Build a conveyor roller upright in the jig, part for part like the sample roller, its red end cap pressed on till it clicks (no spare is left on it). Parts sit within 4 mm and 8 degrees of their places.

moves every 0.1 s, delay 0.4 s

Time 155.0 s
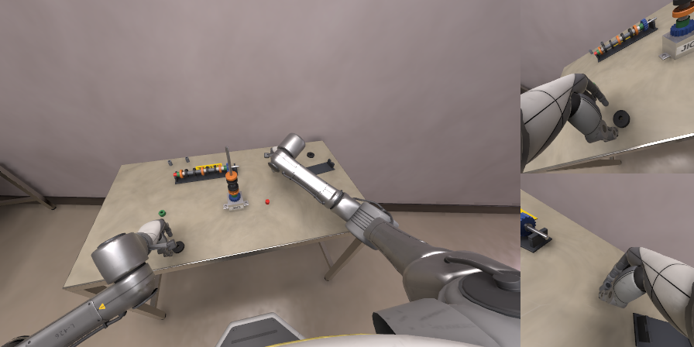C546 R517648405492600499485500599002t516538634i517565635m507547573r489544565e580618313 L427648313508600504537500407031t513482634i516416635m507453580r489456571e371617226

R478459475499484500500t501516495m500501498r500502499
R477458475499484500500t501516494
R477457476499484500500t501516494
R478458476499484501500t501516494
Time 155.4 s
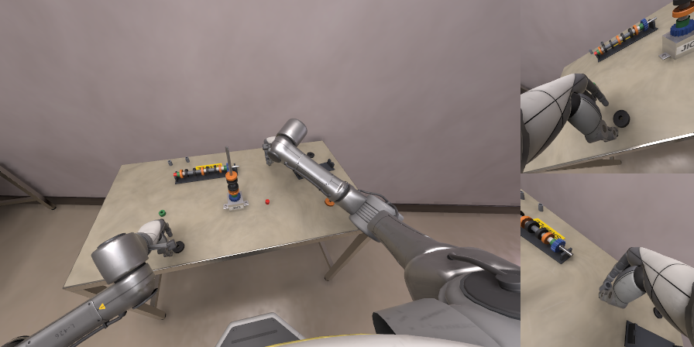C546 R509631396492600498466499594002t516538634i517565635m507547569r489545561e582613317 L427648313508600504537500407031t513482634i516416635m507453580r489456571e371617226

R478459475499484501500t501516495
R478458475499484500500t501516495
R478457475499484500500t501516495
R478458476499485500500t501516494
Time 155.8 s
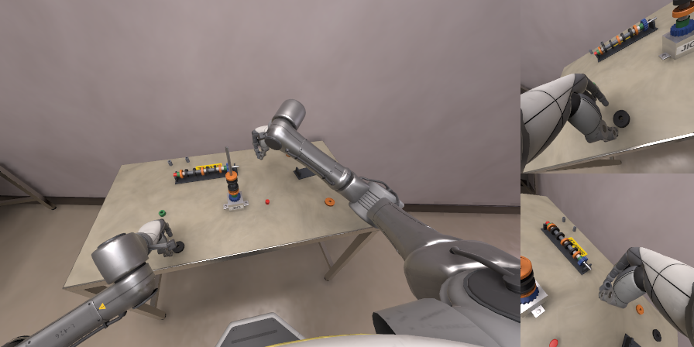C546 R499613386493600496445499584002t517538634i517565635m507548568r489547560e581605323 L427648313508600504537500407031t513482634i516416635m507453580r489456571e371617226

R478460476499486500500t501516494
R481465478499488501500t501516494
R486473481499492501500t501516495
R491482486t501516495
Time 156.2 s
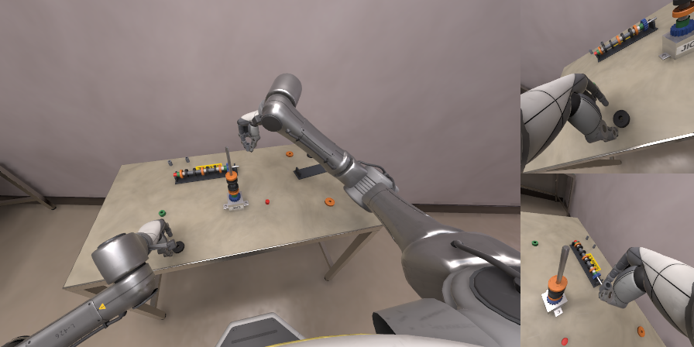C546 R490596375494600495427500569003t516538634i517565635m507548567r489547560e576596330 L427648313508600504537500407031t513482634i516416635m507453580r489456571e371617226

R495489490500499500500t501516495
R498494494t501516494
R499497497t501516494
Rt501516494
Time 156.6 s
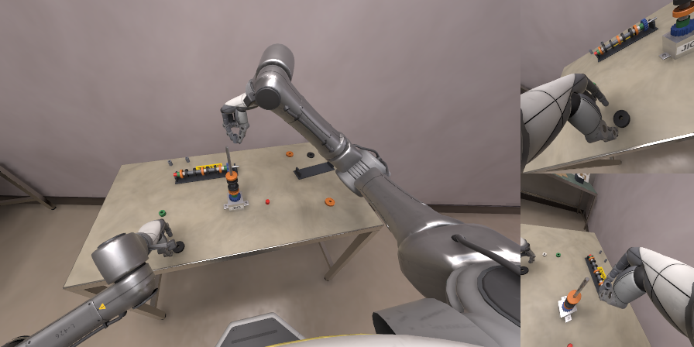C546 R482581366495600493417500555002t517538634i517565635m507548567r489547560e570588335 L427648313508600504537500407031t513482634i516416635m507453580r489456571e371617226

Rt501516495
Rt501516495
Rt501516495
Rt501516494
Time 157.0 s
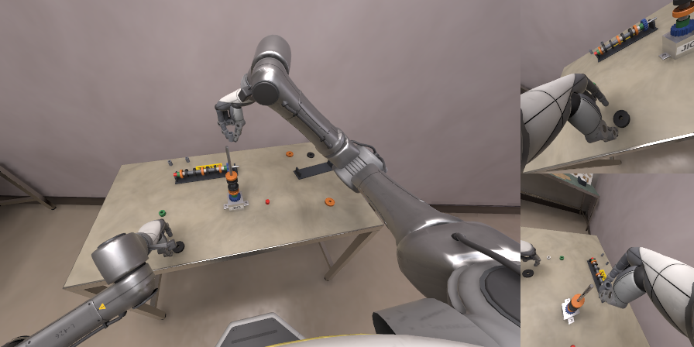C546 R480578364496600493416500555002t517538634i517565635m507548567r489547560e567586336 L427648313508600504537500407031t513482634i516416635m507453580r489456571e371617226

R500499496t501516494
R497500492t501516494
R495500488t501516495
R494500487t501516495
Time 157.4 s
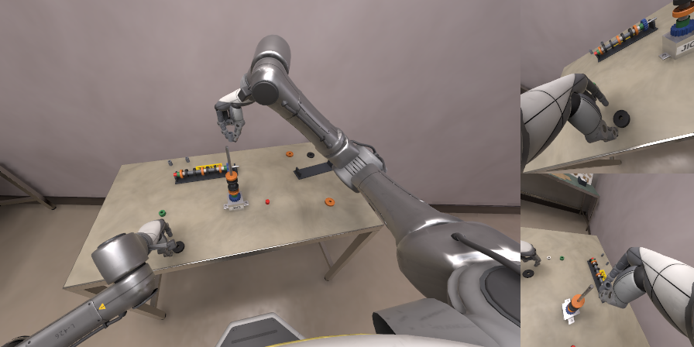C546 R480578364495600493416500555003t516538634i517565635m507548567r489547560e567586336 L427648313508600504537500407031t513482634i516416635m507453580r489456571e371617226

R496501490t501516495
R498502495t501516494
R501504499t501516494
R501507500t501516494
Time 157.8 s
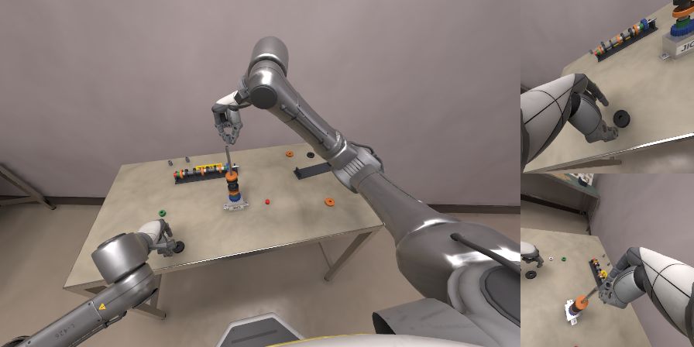C546 R478578361495600493416500555002t517538634i517565635m507548567r489547560e566586336 L427648313508600504537500407031t513482634i516416635m507453580r489456571e371617226

R502511499498500502500t501516494
R502517500495500504500t501516495
R503523501491500506500t501516495
R503526502487500508500t501516495
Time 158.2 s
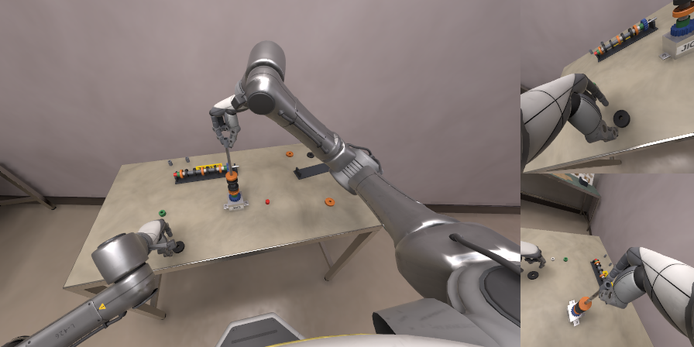C546 R477580359496600493416500555002t517538634i517565635m507548567r489547560e566587336 L427648313508600504537500407031t513482634i516416635m507453580r489456571e371617226

R503529502486500509500t501516494
R503532502487500510500t501516494
R503534501490500508500t501516494
R502534500494501504500t501516494
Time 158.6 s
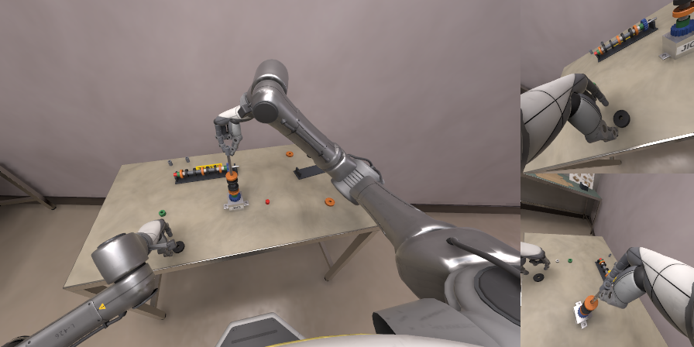C546 R477589359489598483416500555003t516538634i517565635m507548567r489547560e568594333 L427648313508600504537500407031t513482634i516416635m507453580r489456571e371617226

R501528499t500508498i501492498
R501518499t500500501i500499500
R501508499500500500500t500499500i500501500
hold
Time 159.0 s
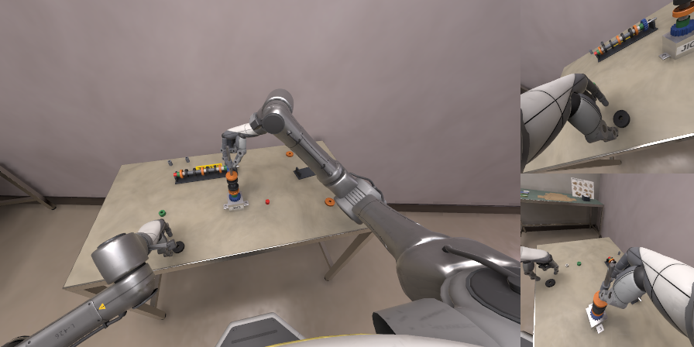C546 R477603359478591466416500555002t517538634i517565635m507548567r489547560e571606325 L427648313508600504537500407031t513482634i516416635m507453580r489456571e371617226

Rt500500499i500501499
Rt500499500
Rt499496500i499504500
Ri499504500
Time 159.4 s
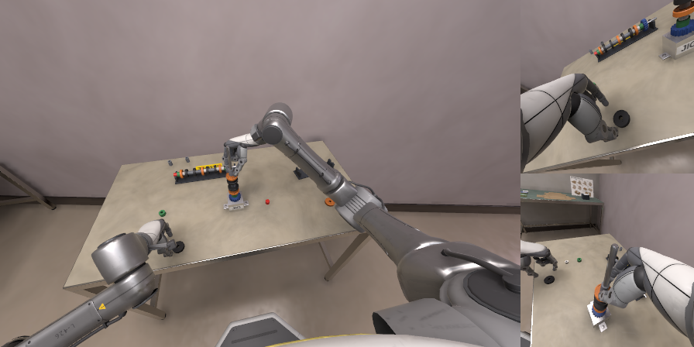C546 R477610359477591465416500555005t516536635i517566636m507548567r489547560e572611321 L427648313508600504537500407031t513482634i516416635m507453580r489456571e371617226

Rt500496500m500500502r500499502
Ri500501500m500499505r500498506
Rt500498500r500497507
Rm500499508r500498507 L501500499
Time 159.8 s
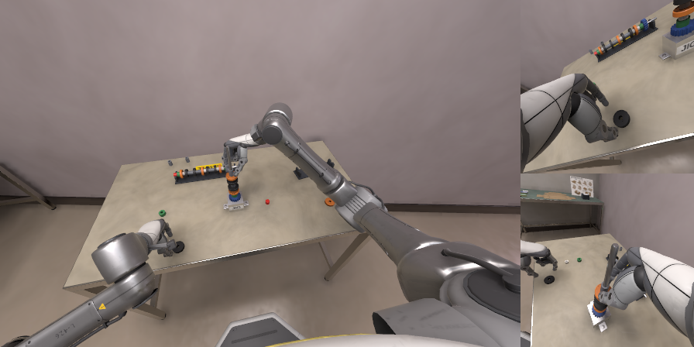C546 R477610359477591465416500555009t516534634i516569635m507548567r489547560e572611321 L427648313508600504537500407031t513482634i516416635m507453580r489456571e371617226

Rm499500505r500499505 L503504500
Rm499501504 L505509500499499500500
Rt500499500m500500502r500500502 L507514501
Rm500500502 L508517502t500499500i500501500
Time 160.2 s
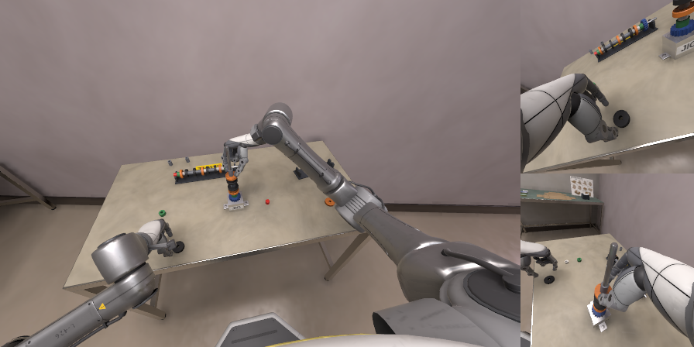C546 R477610359477591465416500555012t515531634i516572635m507547572r489544567e572611321 L427648313508600504537500407031t513482634i516416635m507453580r489456571e371617226

Rm500500502 L506514501t501495500i500504500
Rm500500502 L503509500t501492500i500508500
Rm500500502 L501503499t502490500i500510500
Rm500500502 Lt502489500i500511500
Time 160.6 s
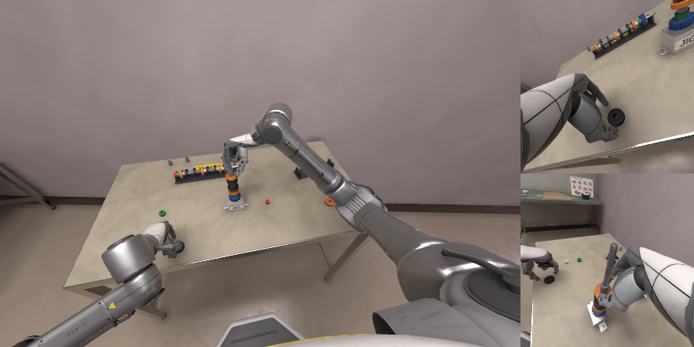C546 R477610359477591465416500555013t515530634i516572635m507547577r489544570e572611321 L429652313508600503538499407031t513482634i516416635m507453580r489456571e373619226

Lt500499500i500504500
Lt500497499i501505499r500500499
Lt500493497i501510497m500500497r500500497
R502498502 Lt501489497i502512497
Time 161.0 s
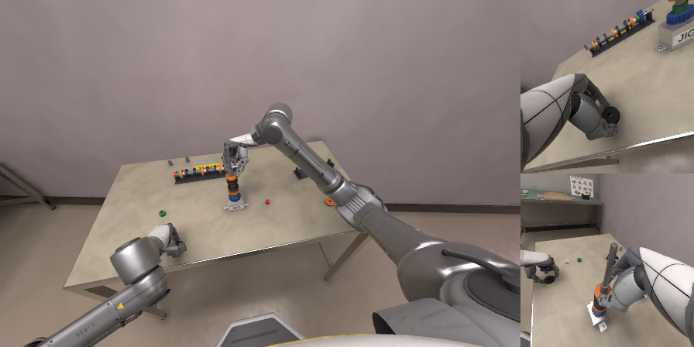C546 R477610359477591465416500555013t515530634i516572635m507547579r489544571e572611321 L430656314508600503538500407021t514475634i516422636m507453580r489456571e375621226

R506495507e499498502 Lt500489498m500500496r500500497
R512492515 L500495499t501488498i501512498m500500497r500500497
R517490524t500498500i500502500 L500487499t501488498m500500497r500500497
R525495529501503500500t499494500i500506500 L502475503500502500500t501488498m500500497r500499497e493492516
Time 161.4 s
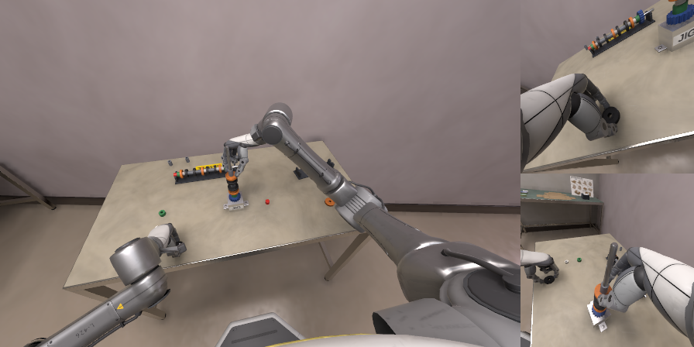C546 R477610359477591465416500555013t515530634i516572635m507547580r489544571e572611321 L430656314508600503538500407021t514475634i516424635m507453578r489456569e375621225

R531502530501507498500t499491500i500509500 L505465509500505500500t501488498m500500497r500499497e491488526
R536510530501511497500t499490500i500511500 L511460518500510501500t501488497m500500497r500499497e493486538
R539514529502514496500t499493500 L518459526500514500500t501488497m500500497r500499497e495484547
R540518528503515496500 L522459530500516500500t501488497m500500497
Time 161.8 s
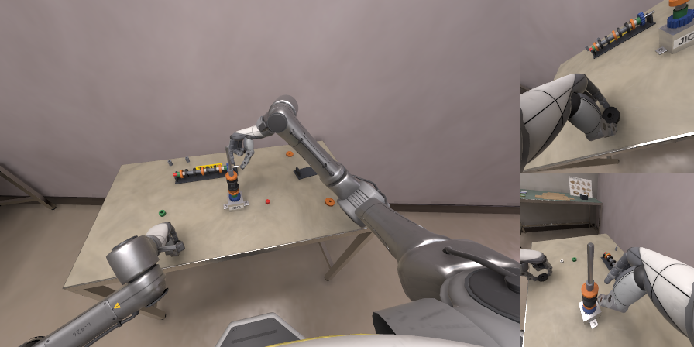C546 R483607368477591465417500555015t515529634i516572635m507547580r489544571e573608323 L430653314508600503538500407020t514475634i516424636m507453574r489456566e375621226

R541519528503515495500 L522459531500517500500t501489498i502512497m500499497r500499498
R540518528502515495500 L522458531500517500500t500489498r500499499
R539518527502515495500 L522459530500517499500t500489498m500499499
R539518527503515495500 L522459531500517499500t500488498m500499499
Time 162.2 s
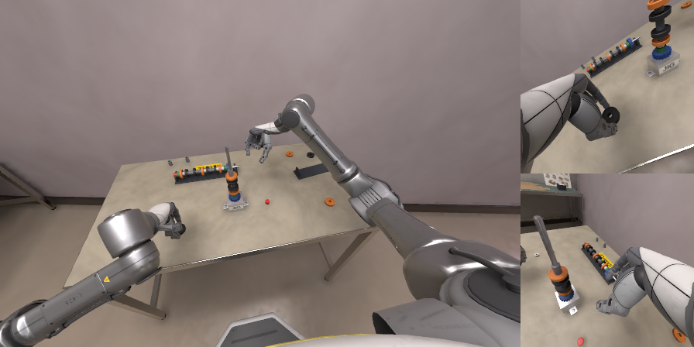C546 R498612381476592471428503569031t513518634i516584635m507547580r489544571e581606322 L436636323509600502522500402020t514475634i516424636m507453570r489455562e372615241

R539518527503515495500 L522459531500517499500t500488498
R539518528503515496500 L522459531500517499500t500487498
R539518528503515495500 L522459531501516499500t500487498i501511498
R539518528503516495500 L522459531501516499500t500487498
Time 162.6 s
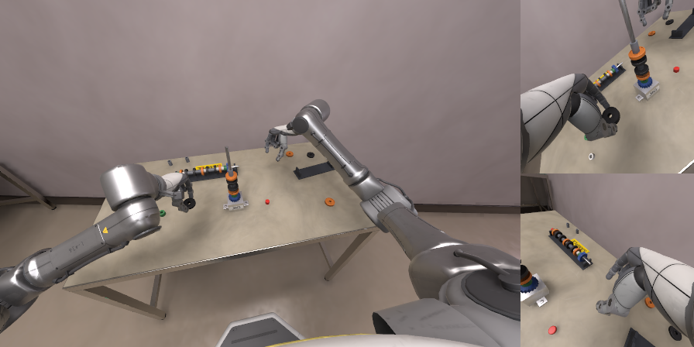C546 R514620393476594478443505582032t513518634i516584635m507547580r489544571e588607319 L444621335508600499499499400021t514475634i516425635m507452568r489454560e372605263

R538518527503516495500 L521459531501516499500t500488497
R538519527502515495500 L521459530501516499500t500488497
R538519528502515495500 L521461528501516499500t500488497
R538518528503515495500 L519467519500512499500t500489497
